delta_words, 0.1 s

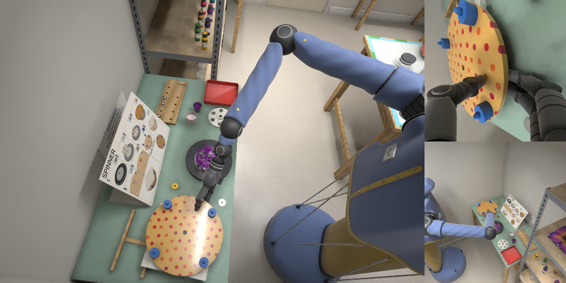R 12 1067 331, -33 69 -64, 31 72 62, 34, tips 0 -29 177, 15 27 178, -15 27 178. Base. Camera 1114, 5 85 52, 100 -6 0

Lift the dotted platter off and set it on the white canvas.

R right 1 down 1 away 3 tipaway 4 tipright 2 open 7t500498500i500501500m500501500 B500500500
